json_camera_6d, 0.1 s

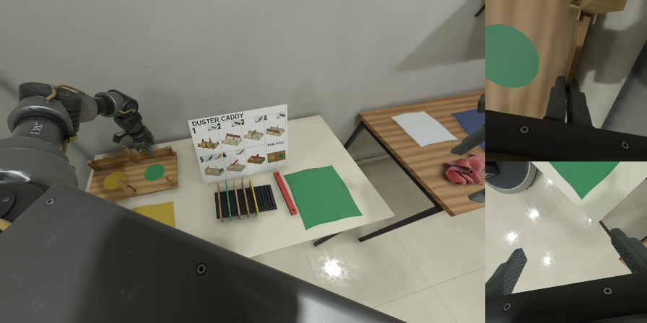R 465 20 367, 0 58 82, 35 -77 54, 110. L -450 -48 877, 0 58 82, -24 -79 56, 5. Head 20 55. Camera 752, 0 -57 -82
{"right": {"position": [0.465, 0.020, 0.367], "rotation": [-0.937, -0.285, 0.200, 0.348, -0.765, 0.541], "gripper": 0.110}, "left": {"position": [-0.450, -0.048, 0.877], "rotation": [-0.970, 0.201, -0.138, -0.244, -0.792, 0.560], "gripper": 0.005}, "head": [0.350, 0.958]}

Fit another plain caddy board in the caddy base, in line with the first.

{"right": {"position": [0.465, 0.020, 0.367], "rotation": [-0.937, -0.286, 0.200, 0.349, -0.765, 0.541], "gripper": 0.110}, "left": {"position": [-0.450, -0.047, 0.878], "rotation": [-0.969, 0.202, -0.139, -0.245, -0.793, 0.557], "gripper": 0.024}, "head": [0.350, 0.958]}
